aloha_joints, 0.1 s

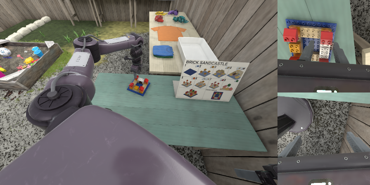R joints 159 67 -138 141 -84 28 110, 316 -266 285, 0 0 -100, 70 -71 0, 110. L joints 82 54 -93 65 -79 0 24, 544 421 92, 0 0 -100, 97 22 0, 45. Torso joints 701. Base. Head 39 55. Camera 111 46 660, 44 36 -83, 63 -78 0
[1.427, 0.943, -1.628, 1.139, -1.370, -0.007, 0.424, 0.41, 2.778, 1.168, -2.409, 2.463, -1.465, 0.487, 1.925, 1.00, 0.701, 0.000, 0.000, 0.000, 0.684, 0.967]

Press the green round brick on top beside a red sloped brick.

[1.515, 1.037, -1.752, 1.409, -1.334, 0.005, 0.594, 0.41, 2.778, 1.169, -2.409, 2.464, -1.465, 0.486, 1.925, 1.00, 0.701, 0.000, 0.000, 0.000, 0.682, 0.967]
